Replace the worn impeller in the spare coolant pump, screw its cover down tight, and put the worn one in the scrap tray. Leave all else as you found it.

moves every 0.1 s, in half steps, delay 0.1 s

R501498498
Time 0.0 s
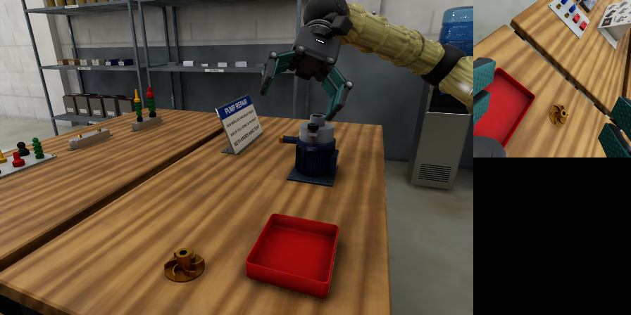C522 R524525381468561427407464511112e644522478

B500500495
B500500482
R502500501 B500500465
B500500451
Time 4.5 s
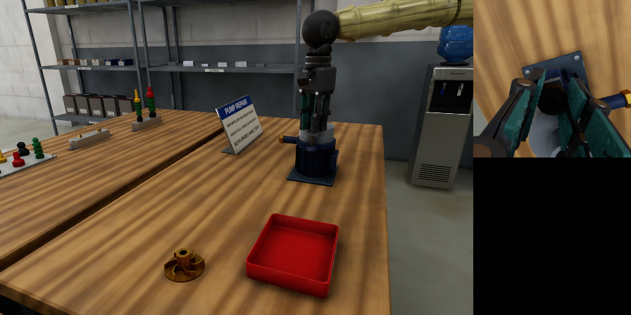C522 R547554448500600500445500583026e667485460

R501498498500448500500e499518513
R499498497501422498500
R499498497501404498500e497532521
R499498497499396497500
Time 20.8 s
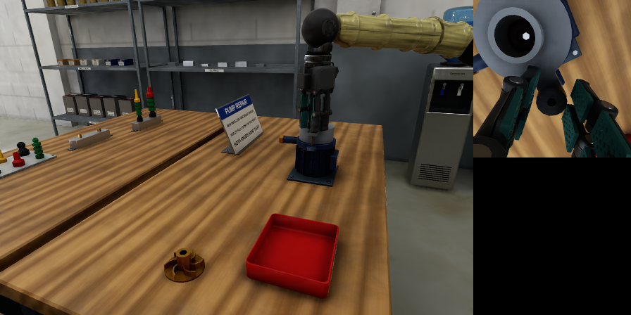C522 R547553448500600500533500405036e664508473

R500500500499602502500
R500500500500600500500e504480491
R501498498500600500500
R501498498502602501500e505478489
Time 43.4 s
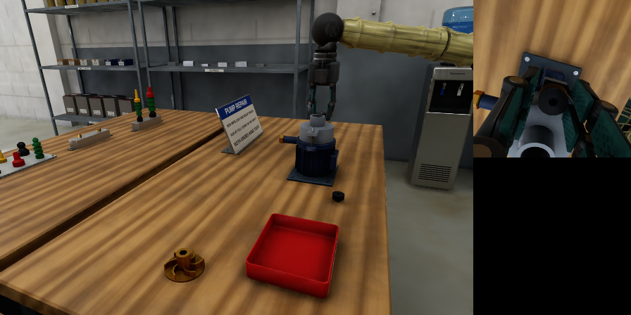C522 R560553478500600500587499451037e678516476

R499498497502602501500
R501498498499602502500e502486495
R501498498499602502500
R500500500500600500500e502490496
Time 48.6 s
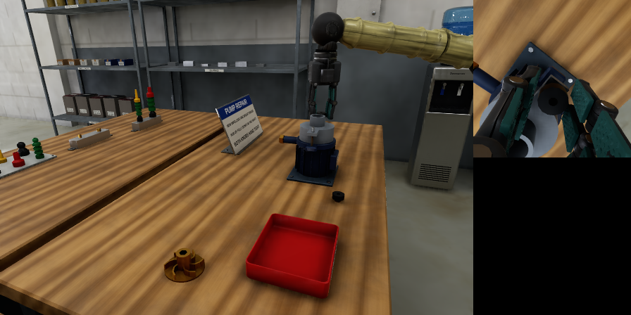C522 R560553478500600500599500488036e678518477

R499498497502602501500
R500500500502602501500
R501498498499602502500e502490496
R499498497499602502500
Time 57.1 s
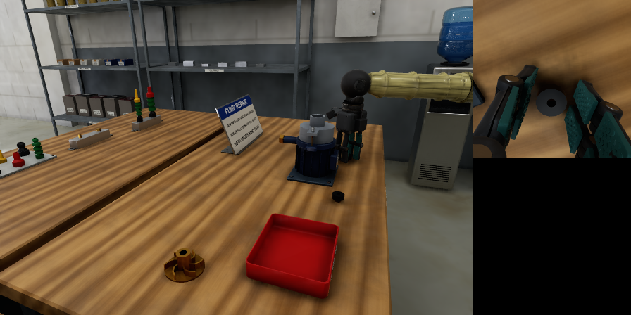C522 R587592488500600500588500548043e707543479

R497440497504496502520
R495418496507488503500
R488402492512480508500
R482398487516474509500
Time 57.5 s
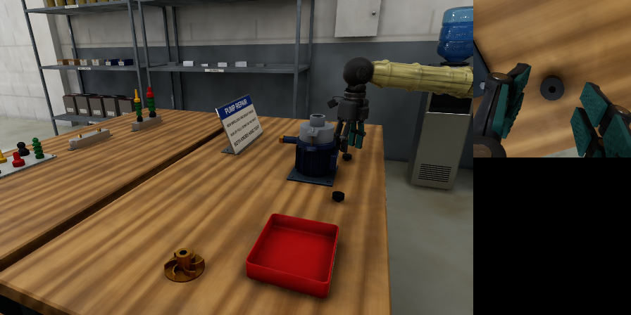C522 R587580488498600502586500551063e706541479

R473402481517472512500
R469408477518470515500
R462416472518468515500e485478500
R453424468515468516500
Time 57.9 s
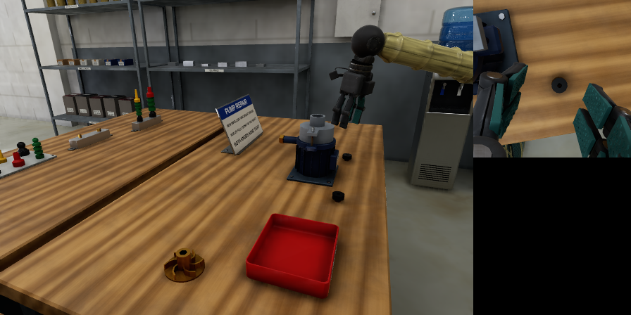C522 R582559485487598513573500568063e705535478

R443436461512470517500
R438446454512470517500
R428462445511470518500
R418480438511472518500
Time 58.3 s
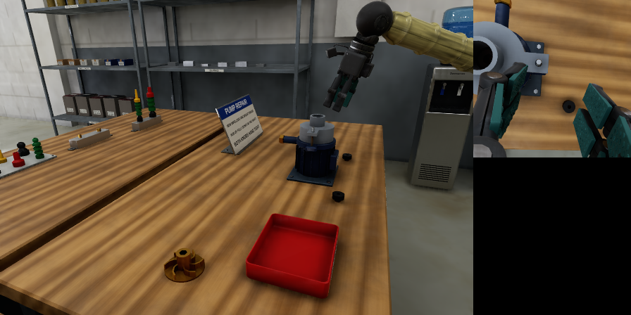C522 R570544476472594519555500584063e699529478

R424494445509478515500e462484502
R441502455504484511500e466492502
R464504473501492507500
R486502487
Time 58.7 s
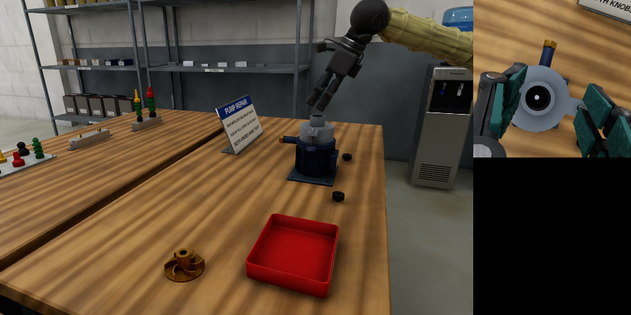C522 R554542465459589519540499592063e691524478

hold
hold
hold
hold
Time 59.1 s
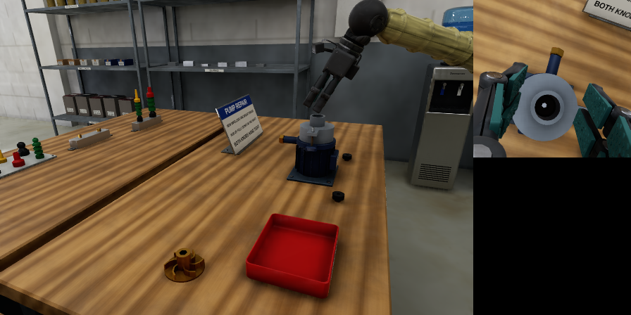C522 R552542463457589519539499592063e690524478

R500512500500500500494
R500526500
R501532503
R502532501
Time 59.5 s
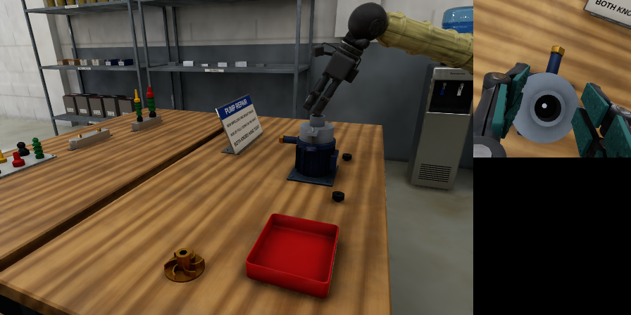C522 R552545463457589518539500592056e690525478

R501530498
R499526497500498500500
R500514500
hold
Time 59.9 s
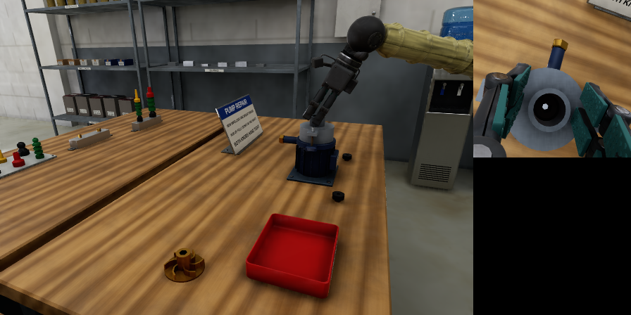C522 R552551464457589518538500592057e691527479

hold
R499498497500500500474
hold
hold
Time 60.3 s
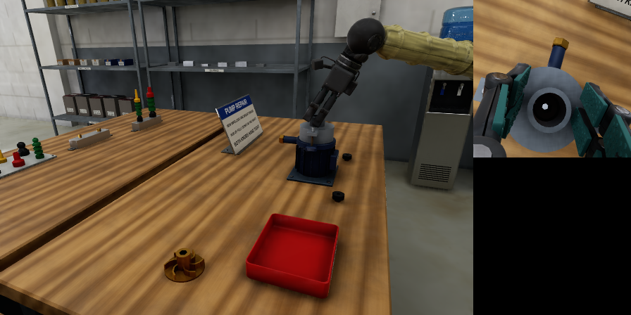C522 R552552464457589518538500592056e692527479

hold
hold
hold
R498476499
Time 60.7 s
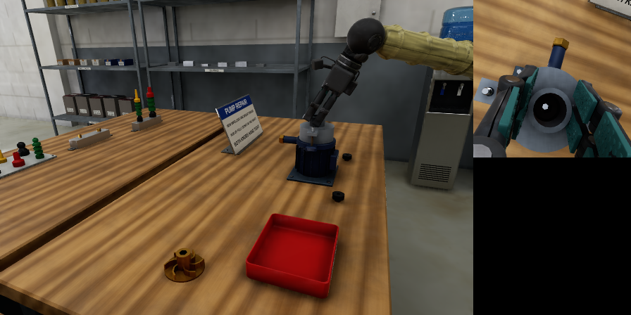C522 R552552464457589518538500592041e692527479

R498450499
R501434498e488482497
R503428499
R506428516
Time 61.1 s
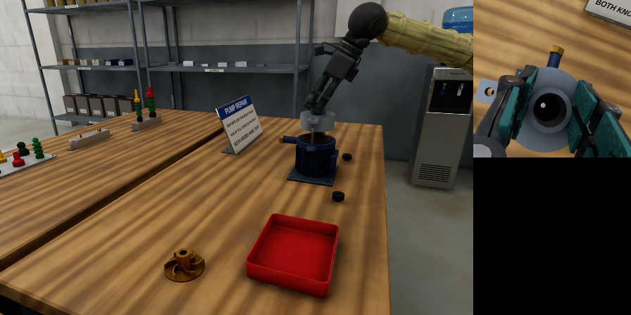C522 R552542464457589518538500593041e690525478

R511428534
R518434557
R525444575
R528460588e517512501
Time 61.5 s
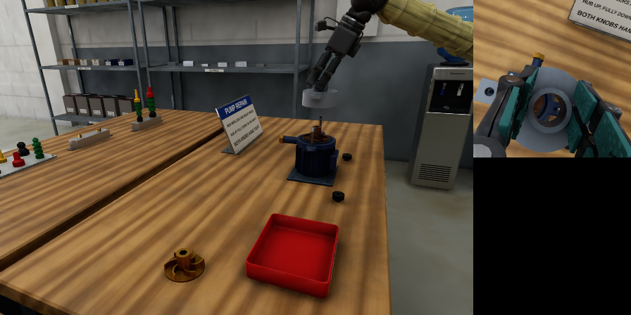C522 R556527474457589517538500593041e691521477

R530478588e516518503
R528512583e523526504
R524542573
R520568562
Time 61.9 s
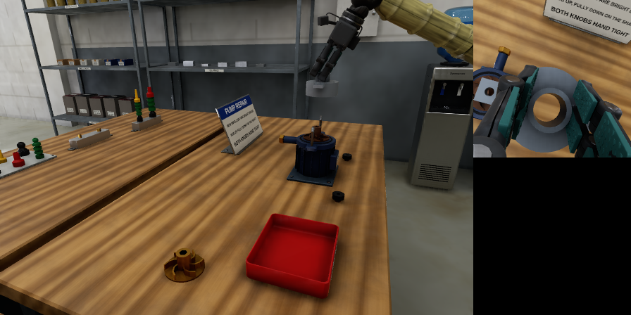C522 R562526493457589517538500593041e695524477

R516582551
R516590542
R515590535
R511594529
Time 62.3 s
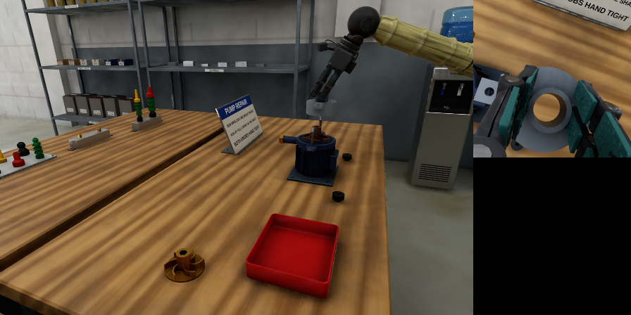C522 R565545504457588518538500593041e702533478

R509592524
R509594519e522540501
R507590514500498500500
R506580507
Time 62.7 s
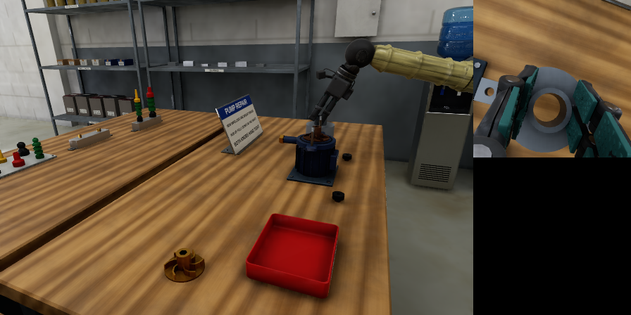C522 R567567510457589518538500593041e707542478

R503560503
R501540498
R500522496
hold
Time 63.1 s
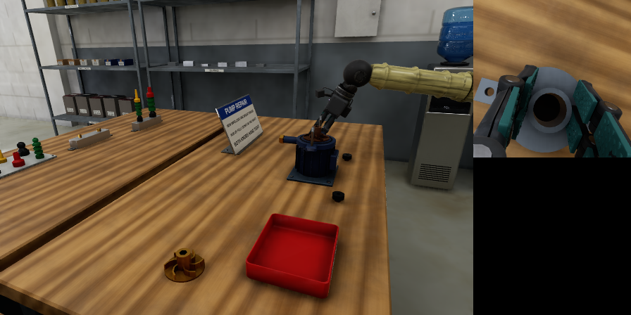C522 R568580511457588517537500593041e709546478

R500500496
hold
R499500497
R499502497502500501517
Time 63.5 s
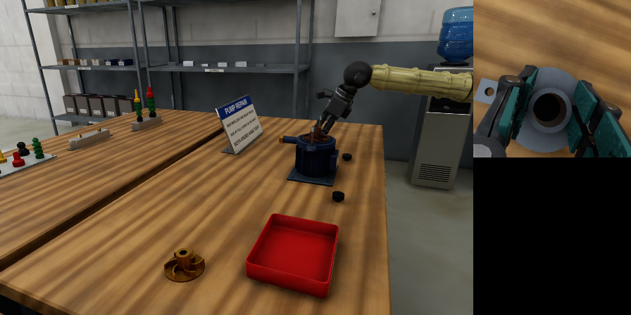C522 R568580511457588517537500593041e710546478

R500502500
hold
hold
R499492497
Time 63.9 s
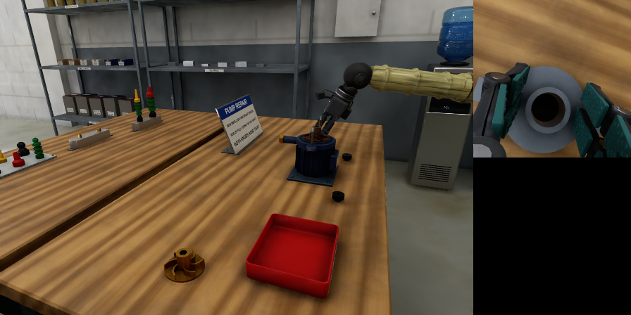C522 R568581511456588518537500593059e710546478

R499466497
R499438497500502500488
R496418485499508497500
R491410472499514497500
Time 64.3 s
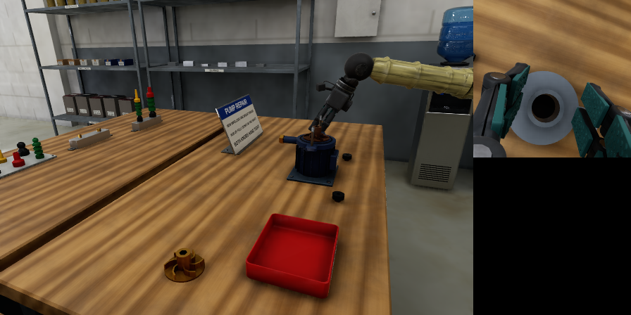C522 R568572511457588518539500592059e709545478

R482410452501520498500
R479414435500526500500e462460502
R474424422498530499500e455456502
R470436416499532497500e449452501
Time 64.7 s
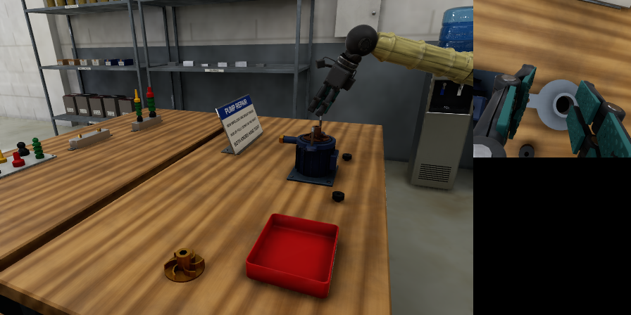C522 R564553499461589525554500584047e703536479

R469448409499532497500
R469466404498530499500
R469488400498526499500
R469506404498524499500
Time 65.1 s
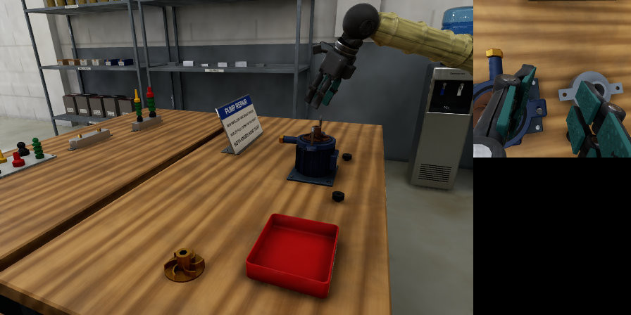C522 R558543479469589532572500570047e691525478

R477520426498518499500e455478497
R484524449498510499500
R493518477
hold
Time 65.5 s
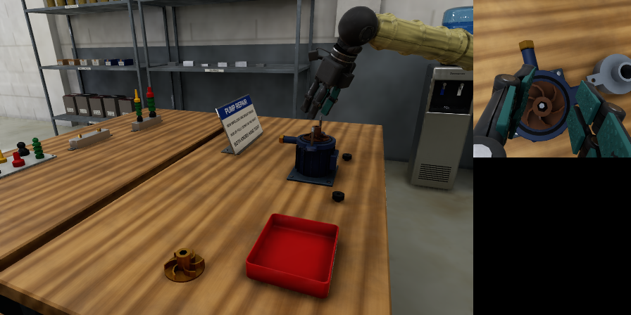C522 R553547465474590535579500561047e682519477

R501498498
hold
R499500497500500500496
R499512497
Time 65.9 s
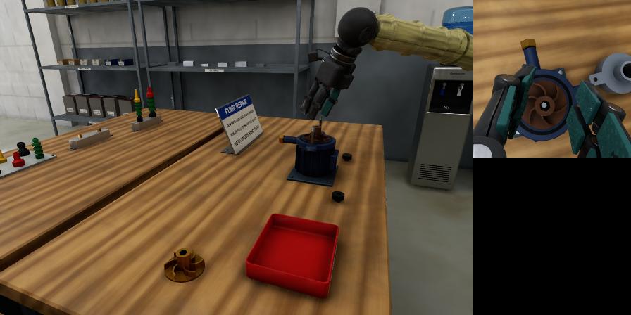C522 R553548465473590535579500561047e682519477

R499526497
R500532500
R500534500
R501532498
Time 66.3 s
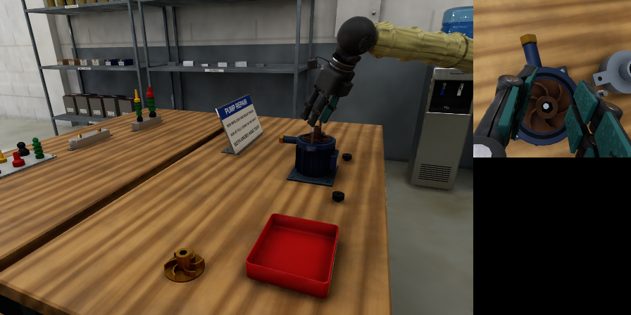C522 R553553465473590535579500561043e682520478

R501526498
R501514498
R499504497
hold
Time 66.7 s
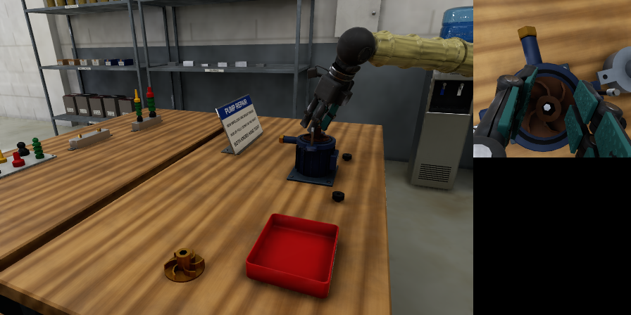C522 R553558464473590535579500561043e683522478

R499498497500500500468
hold
hold
R500500500
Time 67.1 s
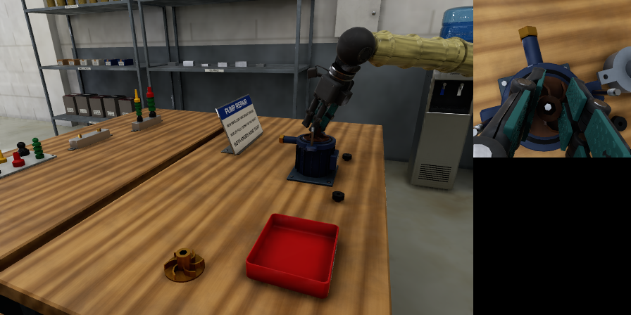C522 R553558464473590535579500561026e682522478

hold
hold
R500480500e496500500
R500460500
R499446497
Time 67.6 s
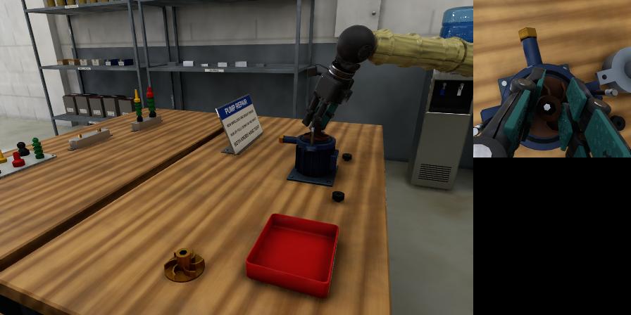C522 R553556465474590534579500561026e682522478

R499442493
R493442477500496500500
R486440458500492500500
R478440433500488500500e464464488
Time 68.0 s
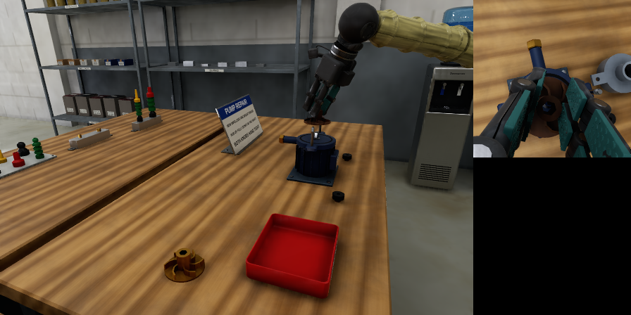C522 R552544461473590534578500563026e681517477

R472448412500484500500e456464486
R467462404500482500500e452462485
R465472398500478500500e451462482
R466486396500476500500e451466482
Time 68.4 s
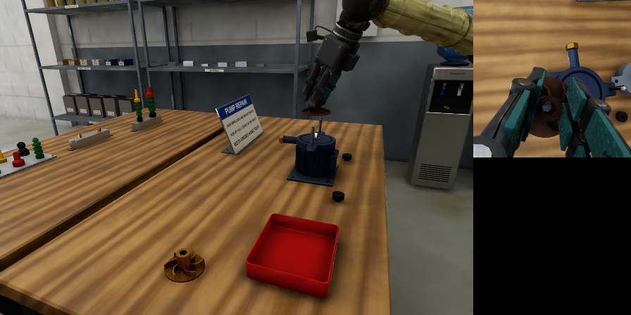C522 R545534443469590530570500572026e672509474

R467500395500476500500e450474484
R466512396500476500500e449480487
R467522399500474500500e447486487
R468530402498472499500e447490487
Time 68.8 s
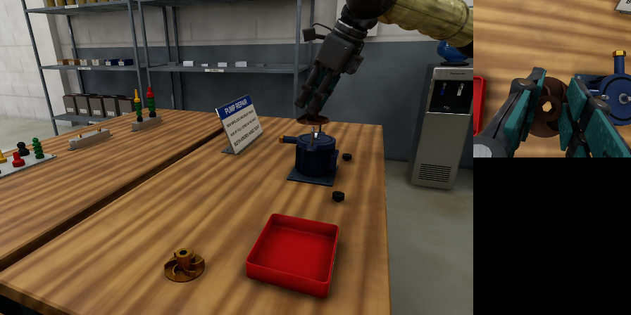C522 R538535420464590525555499583026e660502470

R468536402497472501500e445492486
R468540402499474502500e440494486
R469544404500474500500e437498484
R471552410498474499500e439504485
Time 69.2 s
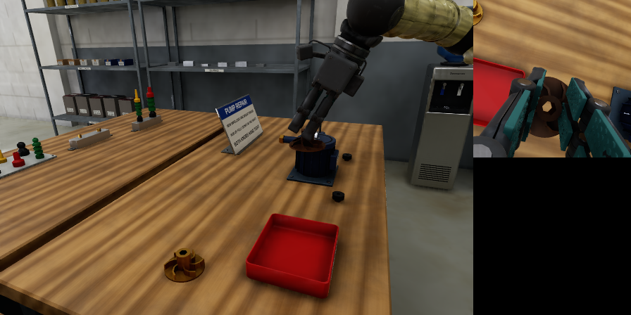C522 R531543398459590517538499593026e647500467

R472556412498476499500e435506483
R473562415499478502500e433510483
R474568418499478502500e435516483
R477576430498480499500e439522485
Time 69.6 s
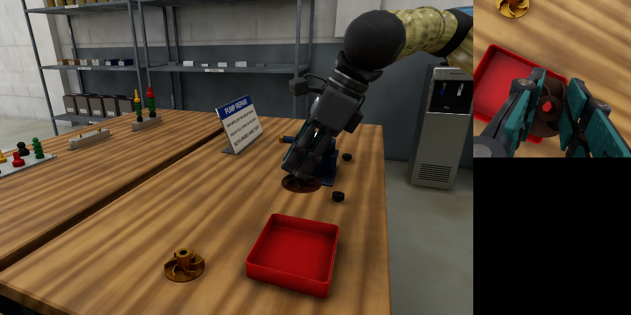C522 R524556379457590510521499598026e633501462

R482580443498484499500e444526488
R489570462500488500500e459526494
R496552480500492500500
R499528493
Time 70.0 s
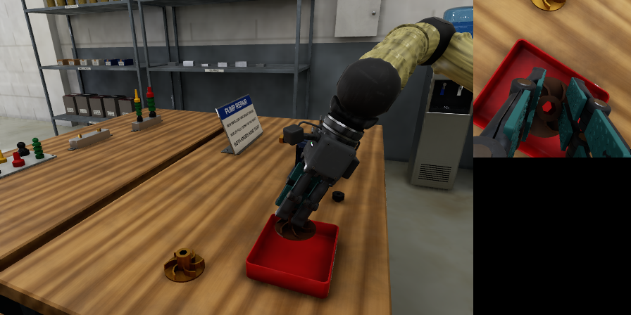C522 R521571368457590505510500599026e620505459

R501508498
hold
hold
hold
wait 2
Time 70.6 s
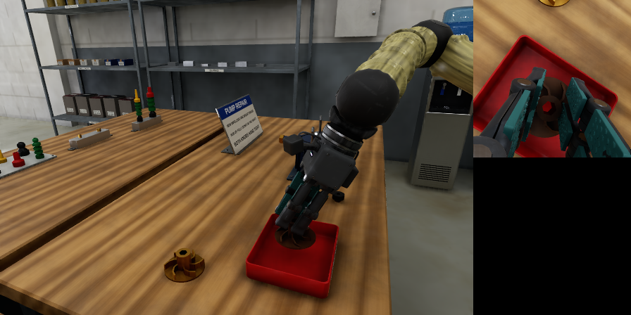C522 R521574368457590504509500600026e619507460

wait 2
R500516500499500502500
R502534501501500503500
R502542501501500503500e492522507
R502538496500500504500e492524507
